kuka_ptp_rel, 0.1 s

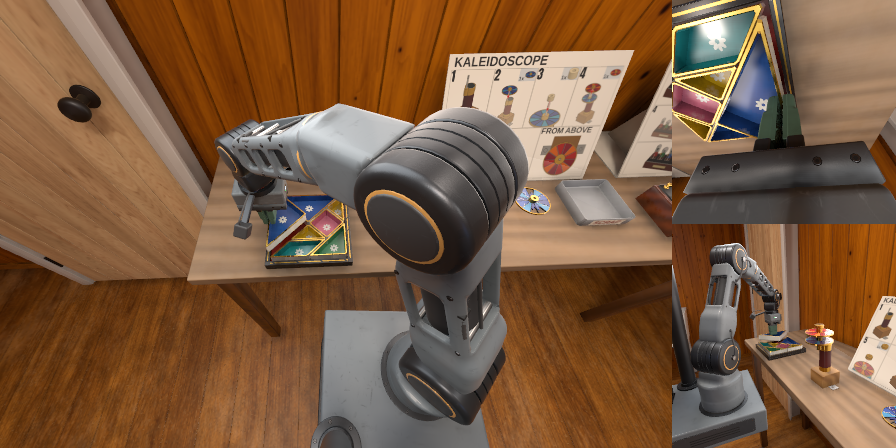R joints -48 17 104 0 59 44, 351 322 73, 0 0 -100, -6 100 0, 4. Torso joints 353. Base. Head 1 57. Camera 10 168 568, 54 1 -84, 2 -100 0

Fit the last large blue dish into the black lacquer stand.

PTP_REL {A1 -0.01, A2 0.16, A3 0.13, A4 0.00, A5 -0.29, A6 0.01}
GRIP(0.3)
